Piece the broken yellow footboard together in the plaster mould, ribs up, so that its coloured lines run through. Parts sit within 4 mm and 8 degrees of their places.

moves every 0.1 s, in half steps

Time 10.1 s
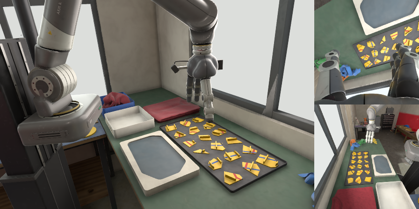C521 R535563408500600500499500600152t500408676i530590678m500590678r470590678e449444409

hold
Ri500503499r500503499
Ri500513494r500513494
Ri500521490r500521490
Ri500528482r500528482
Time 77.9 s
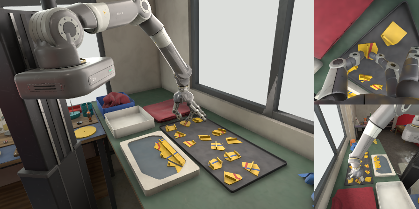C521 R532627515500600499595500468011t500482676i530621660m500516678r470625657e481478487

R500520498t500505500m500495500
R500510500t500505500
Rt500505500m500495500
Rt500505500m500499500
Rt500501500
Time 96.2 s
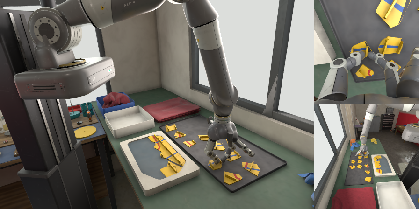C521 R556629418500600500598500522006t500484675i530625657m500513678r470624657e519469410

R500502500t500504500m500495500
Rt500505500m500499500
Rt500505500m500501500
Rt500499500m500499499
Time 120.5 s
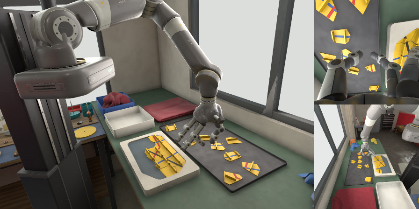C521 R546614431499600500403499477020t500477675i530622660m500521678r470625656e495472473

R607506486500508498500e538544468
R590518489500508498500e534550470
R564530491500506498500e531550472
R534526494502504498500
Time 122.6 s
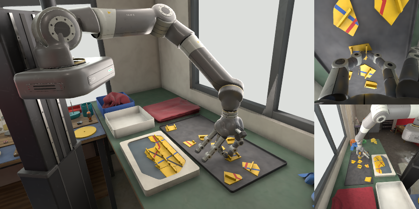C521 R567629428500600500401500484000t500486676i530621661m500509679r470625657e505491463

R498502500t500514493i500497502m500477488r500493506
R498492500t500515492i500493505m500475486r500493506
R498476500t500516493i500493505m500475487r500492506
R488450505500514500500i500496503r500492506
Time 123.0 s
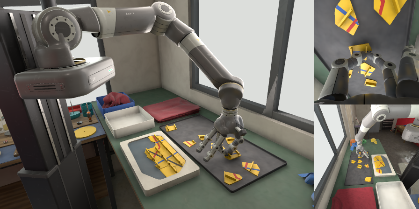C521 R566626428500600500401500486000t500487675i530609670m500508677r470616664e505489463

R474434509500530500500i500499501r500492506
R453440516500548500500r500492505
R433460524498562502500i500501499r500492505
R421480528498574502500r500492505e454460542
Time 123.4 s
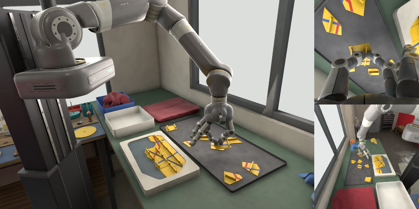C521 R555614432501600500404501526000t500487675i530608670m500508677r470606670e498476470

R415494530500580502500r500492505e456468538
R415498528500582502500i500497502r500492504
R415498528500584502500i500495503r500495502
R415500528500584502500
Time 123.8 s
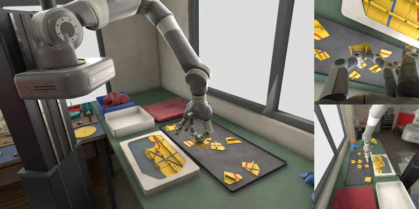C521 R536614439500600500439500579000t500487675i530605672m500508677r470598675e489468477

R415502530500582502500i500498501r500496501
R417500530500582502500i500498501e465468518
R415500530500582502500e467470516
R415500530500582502500e472468507
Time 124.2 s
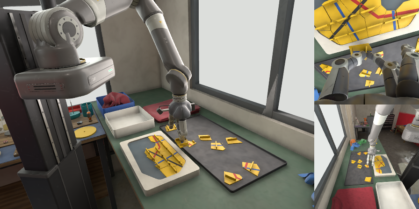C521 R517614446500600500499500600000t500487675i530603673m500508677r470594676e482461481

R415500528500582502500e478466501
R415500528500582502500i500498501e480466499
R415500528500582502500e484470497
R415502530500582502500
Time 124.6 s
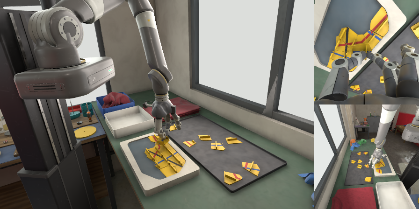C521 R498614452500600500560500580000t500487675i530601674m500508677r470594676e477454481

R417506530500580502500
R427516524500568502500
R441526519500552500500
R467524512500530500500
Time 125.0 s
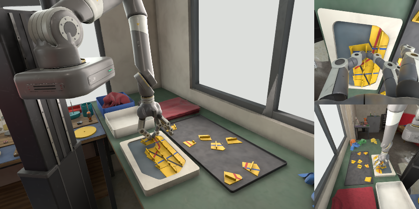C521 R484617457500600500589500546000t500487675i530601674m500508677r470594676e473454483

R486516505502512502500e493518514
Re494510508
R500502498500500500500e500502502
Re504500498
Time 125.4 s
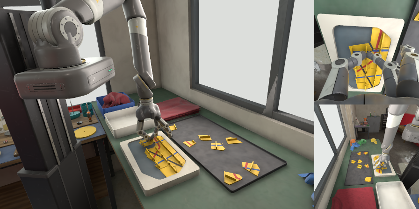C521 R483620458500600500591500540000t500487675i530601674m500508677r470594676e472456485

hold
hold
Ri500506496r500505498
Ri500510494r500511495
Ri500510494
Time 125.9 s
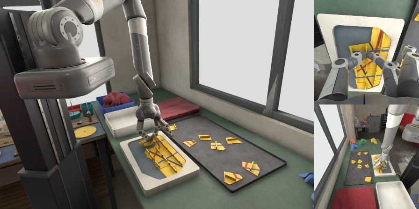C521 R483620458500600500591500541000t500487675i530605672m500508677r470598674e473456485

Ri500510493r500510494
Ri500510493r500510494
Ri500509493r500510494
Ri500509493r500510493
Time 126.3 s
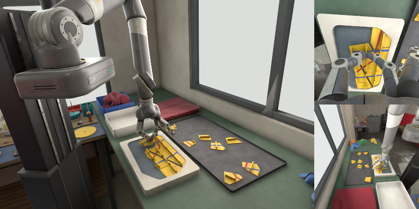C521 R483620458500600500591500541000t500487675i530618663m500508677r470611667e473456485

Ri500504497r500510493
hold
hold
R504508498500502500500
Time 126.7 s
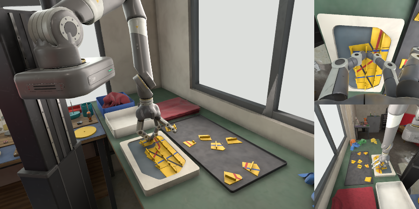C521 R483620458500600500591500541000t500487675i530622660m500508677r470621660e473456485

R508518498
R506518498
R502512500
R498508500
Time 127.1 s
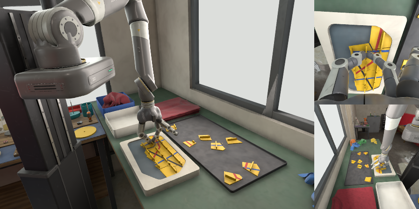C521 R484623457499600500592500540000t500487675i530622659m500508677r470621660e474460485

R500508500
R504506500
R506504498
hold
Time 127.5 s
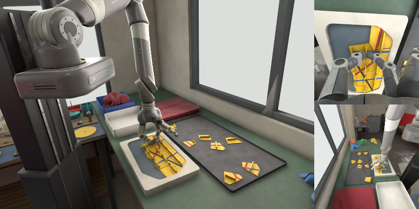C521 R484625457500600500592500540000t500487675i530622659m500508677r470621660e475461486

hold
hold
Rt500508497i500502498m500487494r500502498
Rt500501500i500499500m500499500r500499500
R500498500t500498500i500500501m500501500r500500501
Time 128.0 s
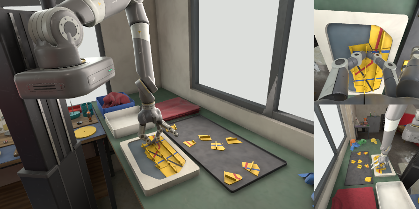C521 R484625457500600500592500540000t500487675i530622659m500509678r470621660e475461486

R500496500t500497500i500500501m500502500
Rt500496499m500503499
R500496500t500492500i500501499m500510500r500501499
R500486500t500492500i500502499m500510500r500502498
